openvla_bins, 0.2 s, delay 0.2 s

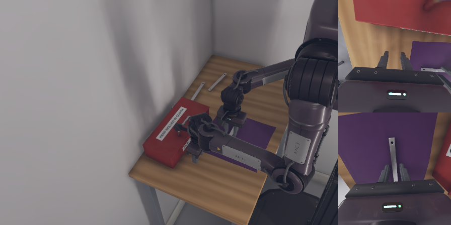R 260 81 1400, 10 68 73, -86 -30 41, 28. L 113 173 1309, 2 64 77, 50 -67 55, 34. Base. Camera 1130, -11 -68 -73

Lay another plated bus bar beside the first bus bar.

125 106 145 128 130 131 84 128 128 128 128 128 128 79 128 128 128
